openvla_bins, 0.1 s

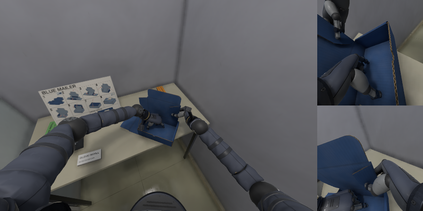R 100 45 731, -71 10 69, 49 -63 60, 3, tips 14 29 123, 22 46 124, 5 47 124, -13 49 121, -29 88 110. L -16 156 801, 1 65 76, -99 10 -7, 66, tips 17 10 122, 15 -99 125, 6 -44 74, -10 -40 66, -21 -39 60. Base. Camera 704, 0 -69 -73

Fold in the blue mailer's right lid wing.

128 129 126 128 128 128 0 127 118 132 129 134 131 128 131 130 127 130 129 128 128 128 128 128 128 128 128 128 136 128 128 128 128 128 128 128 128 128 128 128 128 128 128 128 128 128 128
